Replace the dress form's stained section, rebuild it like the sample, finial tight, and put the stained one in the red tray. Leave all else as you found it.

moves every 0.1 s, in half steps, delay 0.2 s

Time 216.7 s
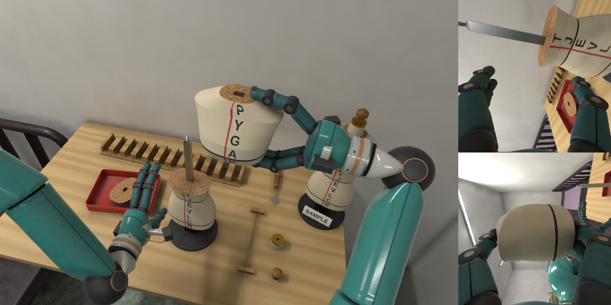C544 R513579348406498535499600502105t500434645i512556646m488556646e542626275 L463643363521516597513597481126t500574645i512427647m488427647e404580328

R468516542498500501500 L481494490454502464500
R468516542 L482496492454500462500
R468518542 L483496494451498460500t500499500
R467518542 L482496496448494457500
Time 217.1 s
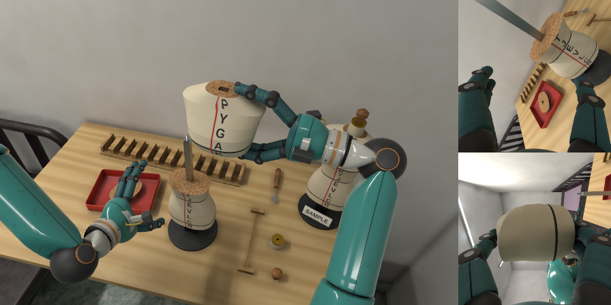C544 R507582356406499535499600501105t500434645i512556646m488556646e539627280 L459643360532540586534580451126t500576645i512426646m488426646e386576337

R467516542 L482496498445490454500e409524530
R468516542 L484496502442486453500e407528526
R470518539498498501500 L484498504438482453500e410536521
R470516535 L486496509435478452500e413542517
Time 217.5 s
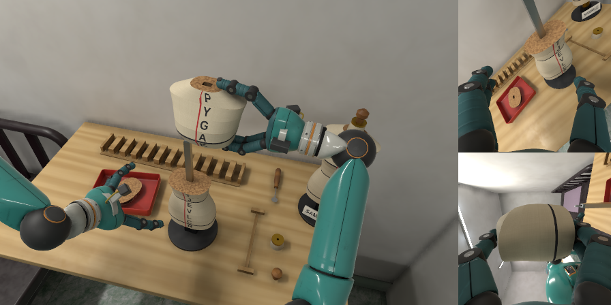C544 R500586365406499534499600501105t500434645i512556646m488556646e534628286 L456642359544558568558540429126t500575645i512426646m488426646e366580345

R472518528 L490496512433476450500e419548513
R475526520 L493502515429476454500e429550509
R477514508 L497494520430476455500e437544502
R483516506 L498498522427476459500e448544502
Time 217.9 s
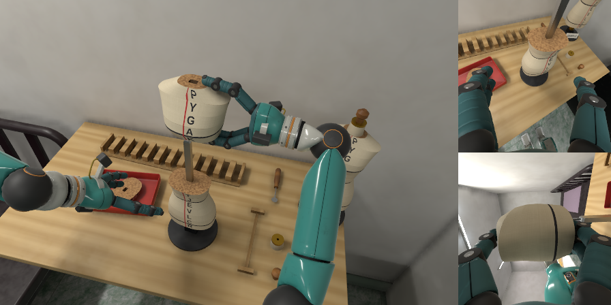C544 R493592373406499533499600500105t500434645i512556646m488556646e530630292 L453642360559567545573479435126t500575645i512426646m488426646e347589349

R491510503 L500498523427476463500
R496504501 L503498526428478467500
L504492528428482467500
L506494528425484470500
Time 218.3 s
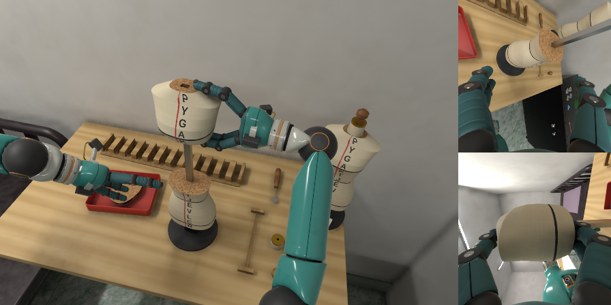C544 R489595375406499534499600500105t500434645i512556646m488556646e529633292 L453642364573564521568431476126t500575645i512426646m488426646e335599350

L507492530422484473500
R501500502501500502500 L509490529421488478500
L509490529422490480500
R500500500 L510488526424492479500
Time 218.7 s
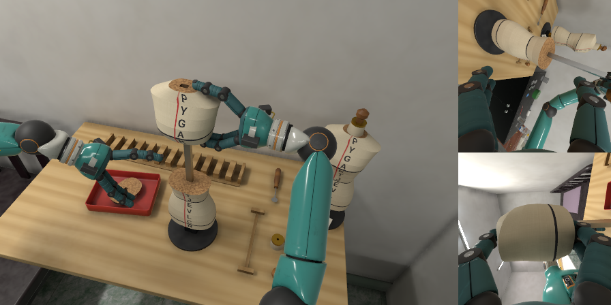C544 R489594374406499534499600500105t500434645i512556646m488556646e529633292 L454640370586552499550418529126t500575645i512426646m488426646e332611351

L510484526425496481500
L510482528424498485500
L510482528424500485500
L510482526429502486500
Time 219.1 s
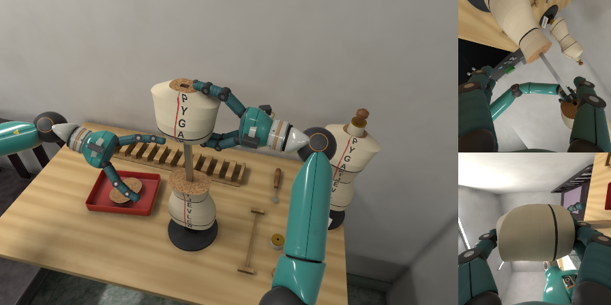C544 R489595375406499534499600500105t500434645i512556646m488556646e529633292 L456636376593532480536443574126t500575645i512426646m488426646e337626353

L508482523436504488500
L506484515452504492500
L503490509468502495500
L502494506484500497500
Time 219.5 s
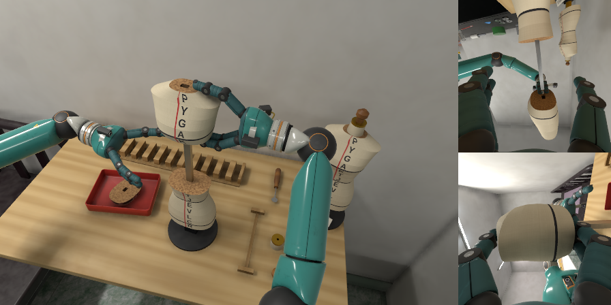C544 R489595375406499534499600500105t500434645i512556646m488556646e529633292 L458632382594507468533487593126t500575645i512426646m488426646e346635354

hold
hold
hold
hold
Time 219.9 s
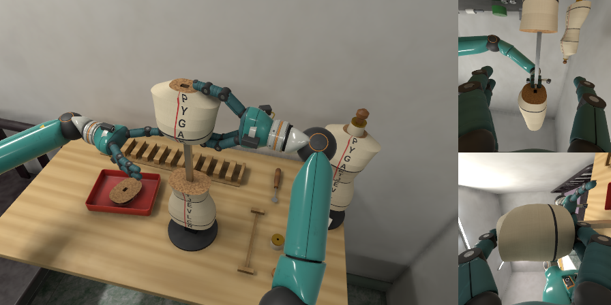C544 R489594375406499534499600500105t500434645i512556646m488556646e529633292 L459630383594500466534500594126t500575645i512426646m488426646e348636354

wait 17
R497500499
R496502500499500498500m500486501
R496504500
R498506501
R498510501
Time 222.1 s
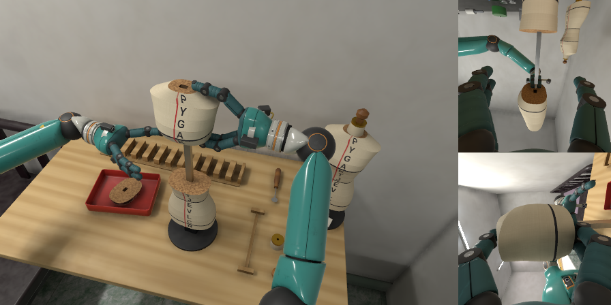C544 R488595375406499534499600500105t500434645i512556646m488556646e529633292 L459630383594500467533500594126t500575645i512426646m488426646e348636354

R500510500
R500510500
R500510500500500500500
R500510500
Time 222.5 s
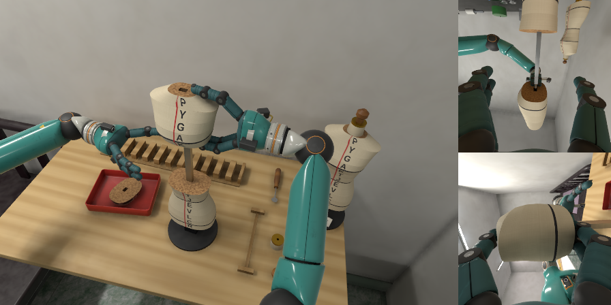C544 R488597375406500534499600500105t500434645i512556646m488556646e529634292 L459630383594500467533500594126t500575645i512426646m488426646e348636354

R499508498
R499508498
R500510500
R500510500
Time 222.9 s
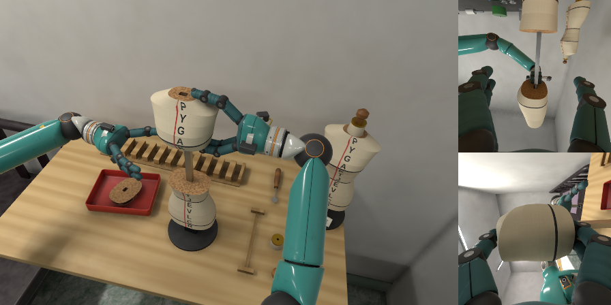C544 R488599374406500534500600500105t500434645i512556646m488556646e529636291 L459630383594500467533500594126t500575645i512426646m488426646e348636354

R500510500
R500508500
R500508500
R500508500
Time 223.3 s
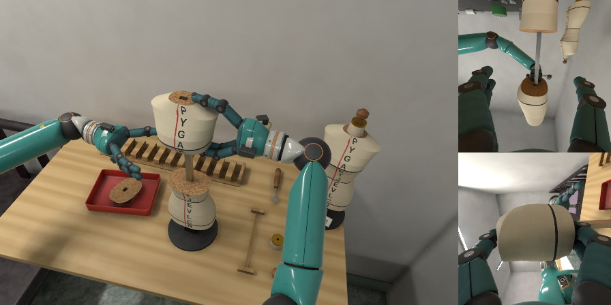C544 R488602375406500534500600500105t500434645i512556646m488556646e529637291 L459630383594500467533500594126t500575645i512426646m488426646e348636354

R500508500
R500506500
hold
R500500500
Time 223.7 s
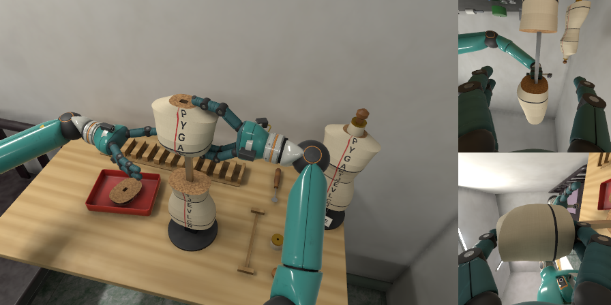C544 R488604375406500534500600500105t500434645i512556646m488556646e529639290 L459630383594500467533500594126t500575645i512426646m488426646e348636354

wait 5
R500500500t500517502i500483501m500484501 L502500499
R500504500m500483501 L506500498
R500508500 L509500497
R500510500t500518503i500483501 L509502497
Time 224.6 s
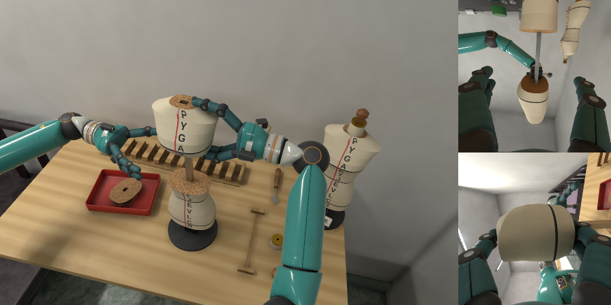C544 R488604375406500534500600500105t500434645i512556646m488556646e529639290 L459630383594500467533500594126t500575645i512426646m488426646e348636354

R500510500 L509502497
R499510498 L509500497
R499510498 L511500496
R500510500 L511502496
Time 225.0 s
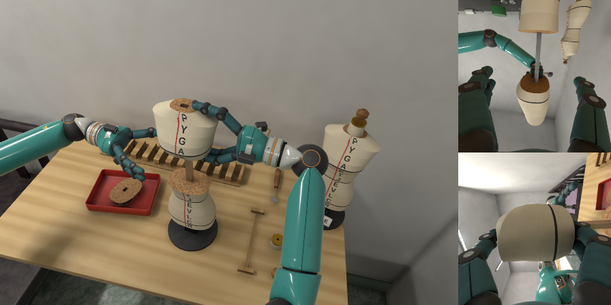C544 R488607375406500534500600500105t500434645i512556646m488556646e529640290 L461631383594500466534500594126t500575645i512426646m488426646e350636354

R500510500 L509502497
R500510500 L509500497
R500510500 L509500497500502500500
R500510500 L509500497
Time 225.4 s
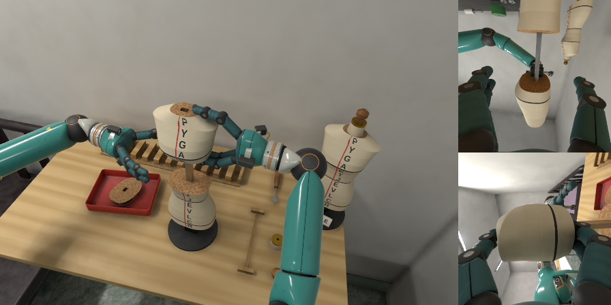C544 R488609375406500534500600500105t500434645i512556646m488556646e529642289 L464631382594500467533500594126t500575645i512426646m488426646e351637354

R500510500 L511502496
R500510500 L511502496
R500510500 L509500497
R500510500 L509500497
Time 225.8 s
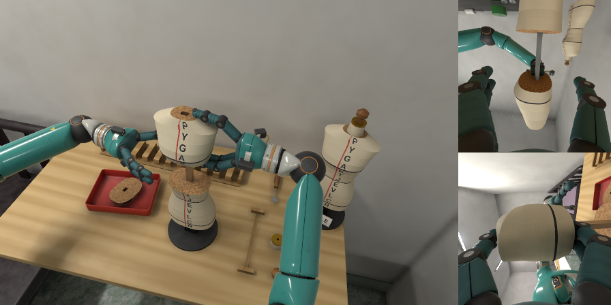C544 R488611375406500534500600500105t500434645i512556646m488556646e529643289 L466631381594500466534500594126t500575645i512426646m488426646e353637354

R500510500 L509500497
R500510500 L509500497
R500510500 L509500497
R500510500 L511502496
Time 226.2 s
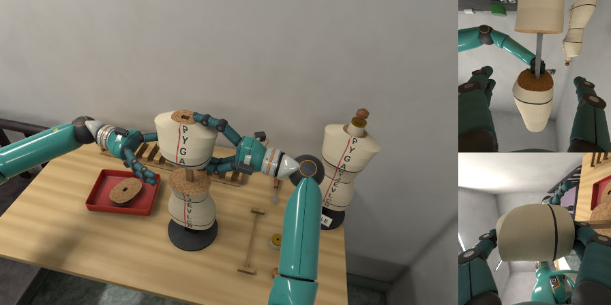C544 R488614375406500534500600500105t500434645i512556646m488556646e529645288 L468631380594500466534500594126t500575645i512426646m488426646e355637354

R500510500 L511500496
R500510500 L509500497
R499510498 L509500497
R500510500 L509500497
